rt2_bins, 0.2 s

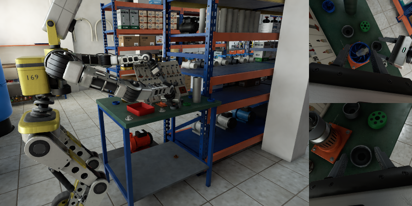R 682 -24 22, 51 48 -71, 68 -73 0, 68. L 675 83 155, 51 -29 -81, -49 -87 0, 52. Base. Camera 50 -1095 426, 40 87 -30, 91 -42 -2

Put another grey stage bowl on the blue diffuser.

0 128 128 128 130 129 128 141 128 128 104 128 128 128 144 128 128 128
